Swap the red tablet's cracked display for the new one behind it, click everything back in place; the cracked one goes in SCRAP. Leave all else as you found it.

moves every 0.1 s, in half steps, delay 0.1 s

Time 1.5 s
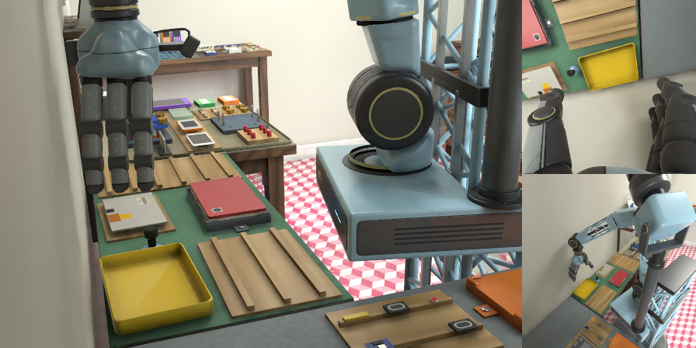C520 R454559439501600500504500400153t500408676i530590678m500590678r470590678e537438501

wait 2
B499500500
B498500500
B497500500
B496500500
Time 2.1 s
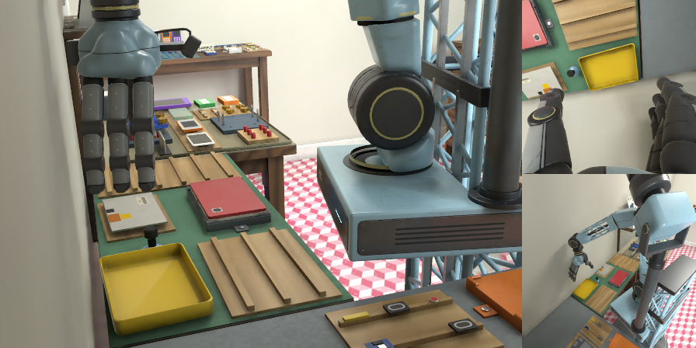C520 R455559439501600500504500400153t500408676i530590678m500590678r470590678e537438501

B495500500
B493500500
B493500500
B492500500
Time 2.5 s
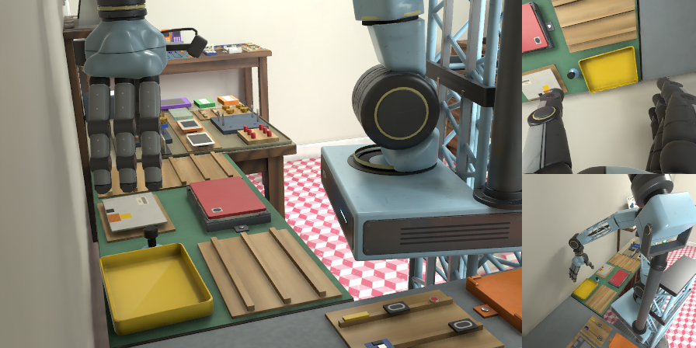C520 R457559439501600500504500400153t500408676i530590678m500590678r470590678e540438501

B492500500
B490500500
B490500500
B490500500
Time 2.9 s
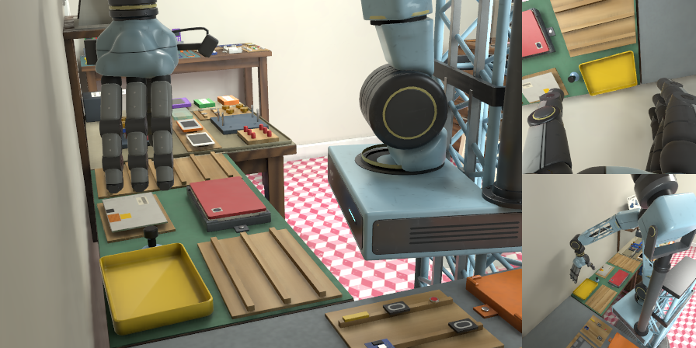C520 R461559439501600500504500400153t500408676i530590678m500590678r470590678e543438501

B490500500
B489500500
B488500500
B488500500
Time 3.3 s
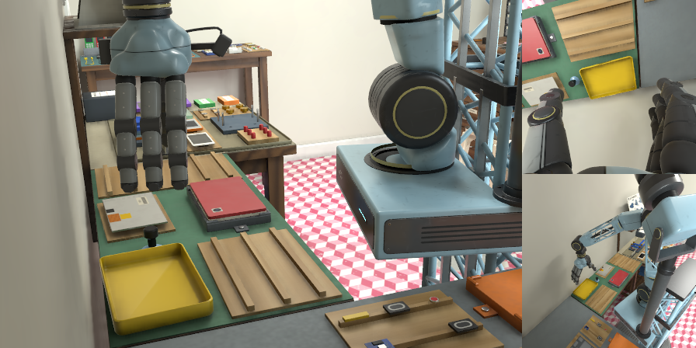C520 R465559439501600500504500400153t500408676i530590678m500590678r470590678e547438502

B489500500
B489500500
B489500500
B489500500
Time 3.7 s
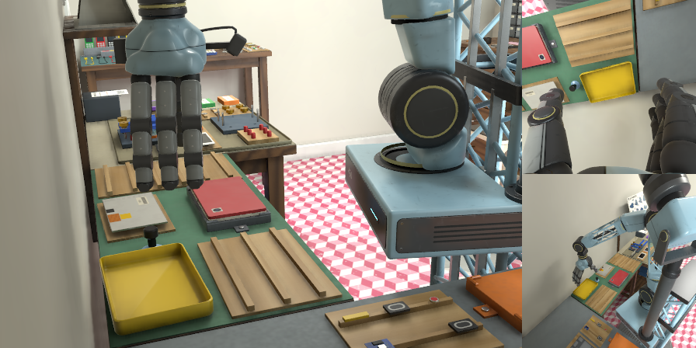C520 R470559440501600500504500400153t500408676i530590678m500590678r470590678e552438502

B490500500
B491500500
B491500500
B492500500
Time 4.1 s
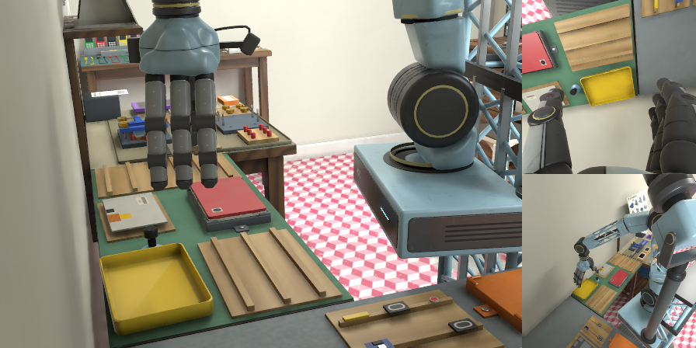C520 R474559440501600500504500400153t500408676i530590678m500590678r470590678e556438502

B492500500
B493500500
B494500500
B496500500
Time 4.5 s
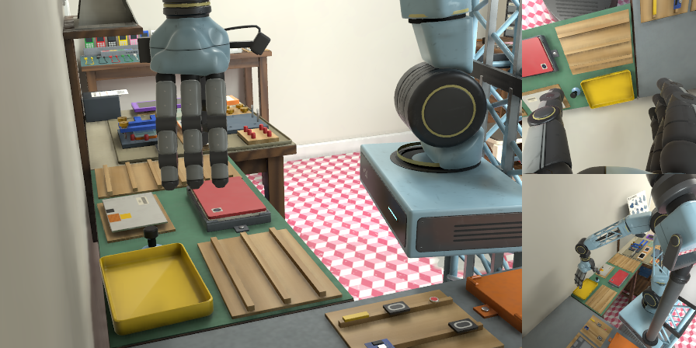C520 R477559440501600500504500400153t500408676i530590678m500590678r470590678e560438502

B497500500
B497500500
hold
hold
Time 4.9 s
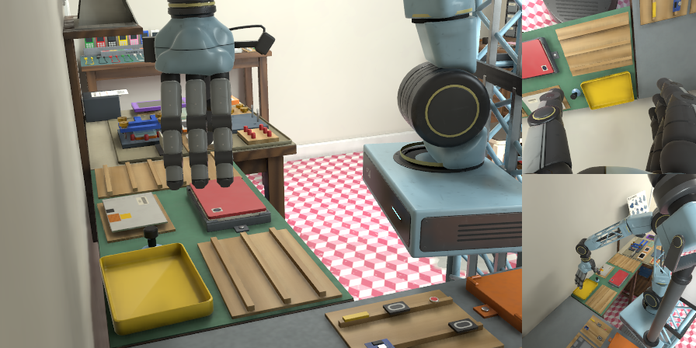C520 R478559440501600500504500400153t500408676i530590678m500590678r470590678e561438502

hold
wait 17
Ri500504499r500504499
Ri500514494r500514494
Ri500522488r500522488
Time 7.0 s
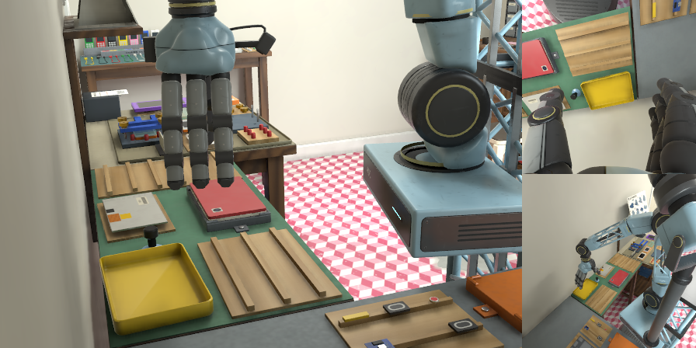C520 R478559440501600500504500400153t500408676i530591678m500590678r470591678e561438502

Ri500521488r500521488
Ri500516489r500516489
Ri500513490r500513490
Ri500509492r500509492
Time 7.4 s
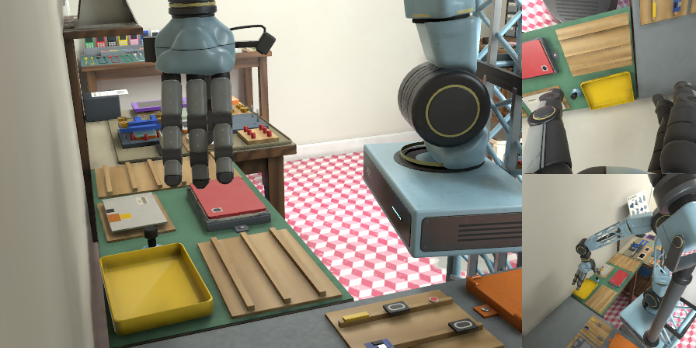C520 R478559440501600500504500400153t500407676i530616665m500590678r470616665e561438502

Ri500511491r500511491
Ri500508493r500508493
Ri500504496r500504496
Re496494499
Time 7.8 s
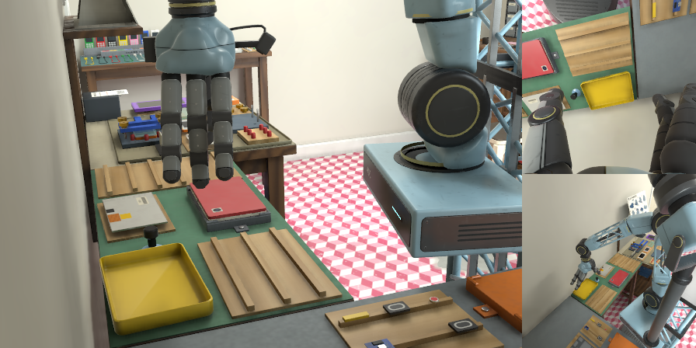C520 R478559440501600500504500400153t500407676i530624658m500590678r470624658e561438502

R500502500e489486499
Re485480500
Re483476499
Re481470500
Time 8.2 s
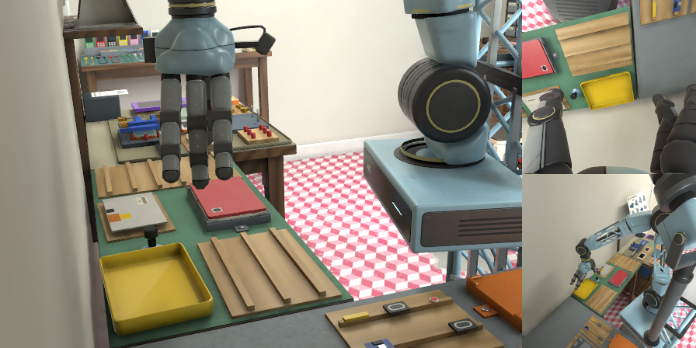C520 R478559440501600500504500400153t500407676i530624657m500590678r470624657e559436502

Re477466499
Re475464499
Re472464498
Re472464498
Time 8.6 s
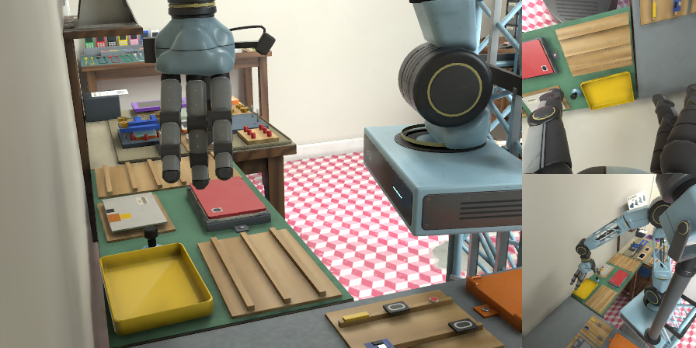C520 R478559440501600500504500400153t500407676i530625657m500590678r470625657e555429502

Re472464498
Re472464496
Re470464497
Re472466496
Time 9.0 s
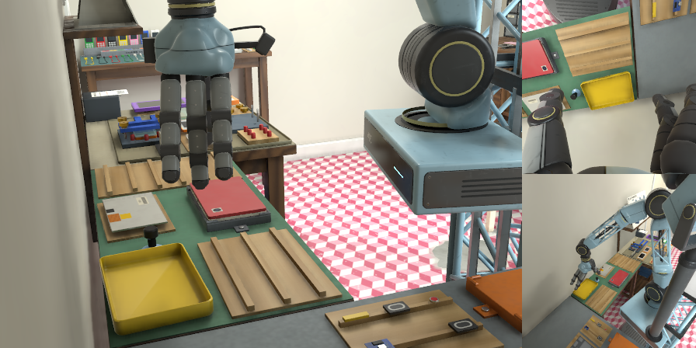C520 R478559440501600500504500400153t500407676i530625657m500590678r470625657e549422502

R500498500e476472497
Re480478498
Re485482498
hold
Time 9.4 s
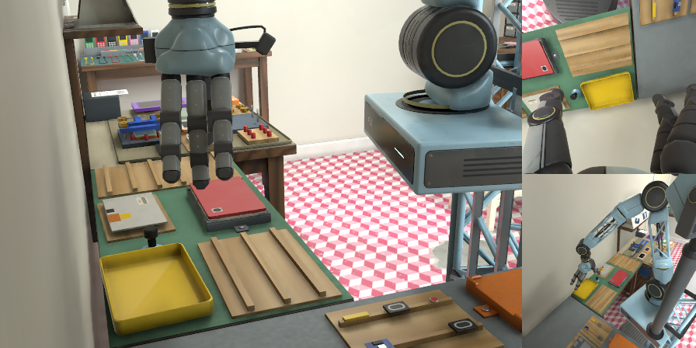C520 R479559440501600500504500400153t500407676i530625657m500590678r470625657e543416501

R500498500e496492499
Re497496499
hold
hold
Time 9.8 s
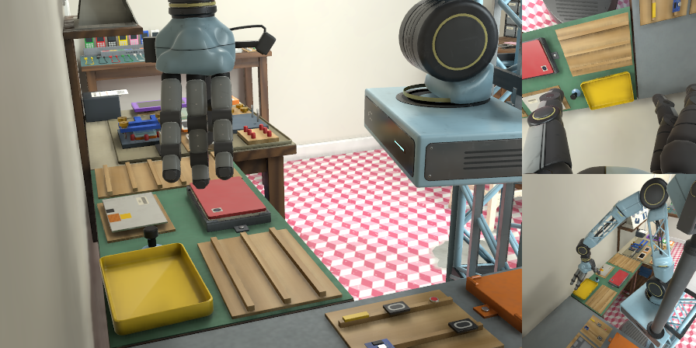C520 R479559440501600500504500400153t500407676i530625657m500590678r470625657e542414501

hold
R501512531t500501500m500499500
R500526561500496500500t500504500m500496500
R501534577500474500500t500508500m500492500
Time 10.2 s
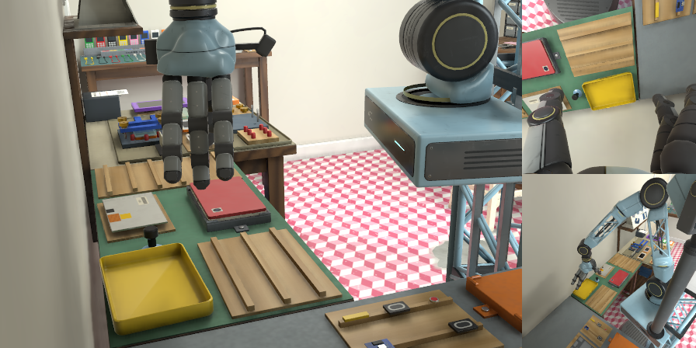C520 R479561444500600500504500400153t500408676i530625657m500590678r470625657e542414501

R501536577500450500500t500510500m500490500
R503536577500436500500t500511500m500490500
R503536579500434500500t500509499m500490499
R503534577500434500500t500507499m500490499
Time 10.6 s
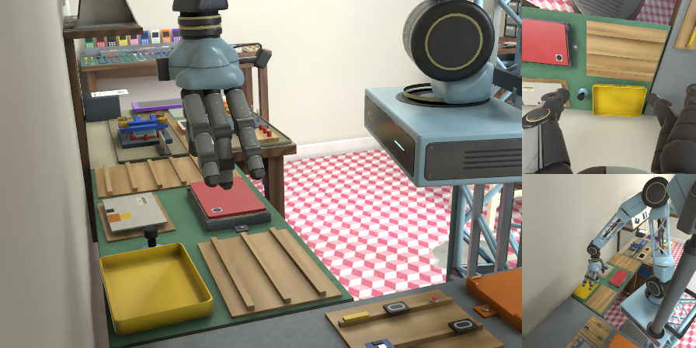C520 R479568460501600499539499408135t500420677i530625657m500577679r470625657e542414506

R500534575500434500500t500506499m500489499
R501534577502434499500t500506500m500489500
R501536577502436499500t500507500m500489500
R503536577500436500500t500508500m500494500
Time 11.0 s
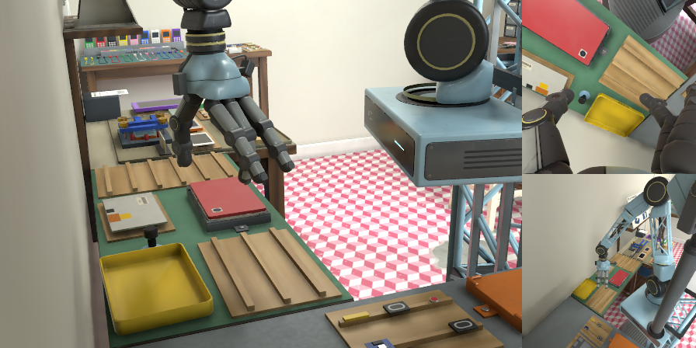C520 R479576476501600500577499436114t500427676i530625657m500564678r470625657e539415514

R502536575500434500500t500509500m500494500
R503534577500434500500t500509500m500494500
R501534577500436500500t500509500
R501534577500436500500t500505500m500499500
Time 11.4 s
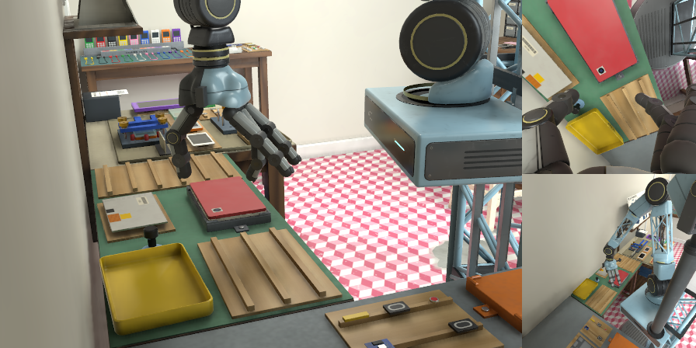C520 R480583491502600499598498479097t500436676i530625657m500556678r470625657e534418524

R503534577502436499500t500507500i500497503m500483499r500497503
R502534575502444499500t500498500i500500501m500499500r500500501
R501534571502456499500t500501500
R501530563500476500500t500502500i500501499r500501499
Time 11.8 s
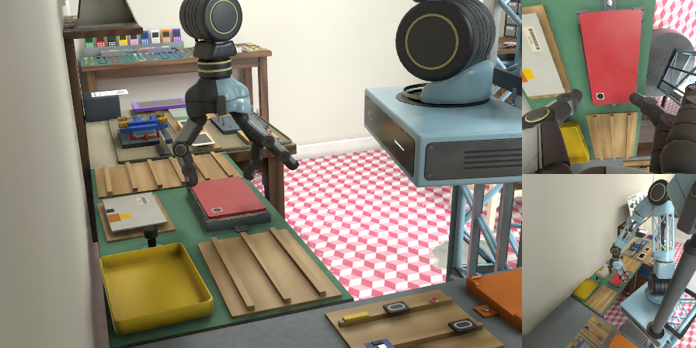C520 R480591507502600500598498522085t500440676i530624657m500548678r470624657e530422536

R501522552501492502500e493514540
R503512530t500503500e499510530
R501504510i500503497r500503497e499506517
hold
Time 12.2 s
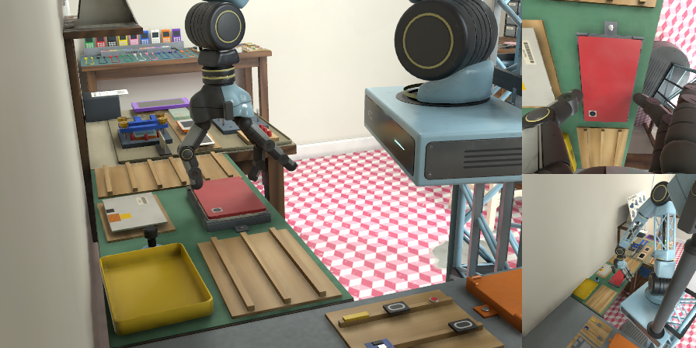C520 R481595516502600500596499529088t500442676i530622659m500554678r470622659e528425546

hold
hold
hold
hold
R501516504
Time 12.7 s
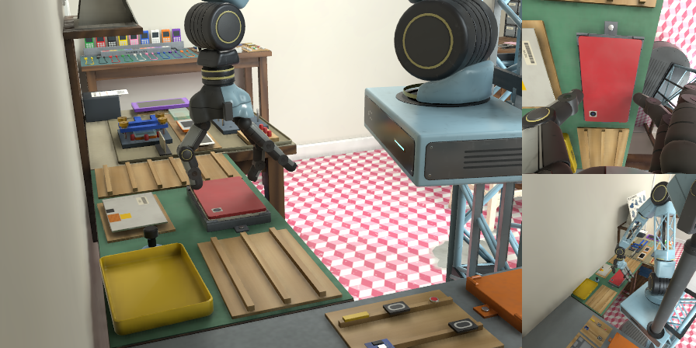C520 R480595516501600500596499528088t500443676i530622659m500554678r470622659e528425546

R502530506
R501532504
R501522502
R500510500502500499500
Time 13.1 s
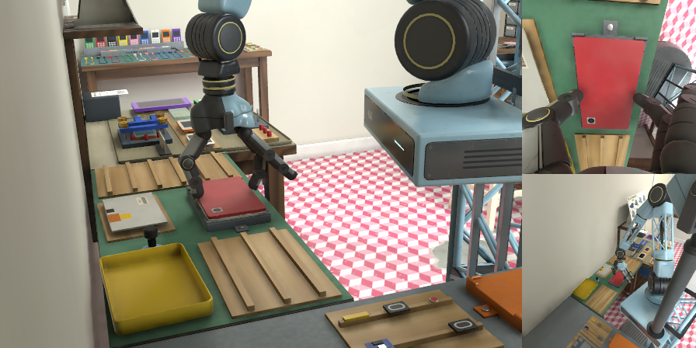C520 R481600517502600500596498528088t500443676i530622659m500554678r470622659e524428546

R500504500
hold
hold
R500506500m500501501
